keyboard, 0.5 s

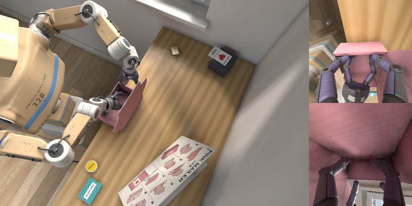R -140 1128 450, 52 73 45, -65 0 76, 51, tips 0 -34 146, 0 34 147. L -124 1069 497, -10 98 -18, 88 0 -48, 57, tips 0 37 146, 0 -37 146. Base. Camera 1152, 1 93 36, 100 -1 0

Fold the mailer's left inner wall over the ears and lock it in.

R> d1 w1 x1 L> f3 z6 index 0 -2 0
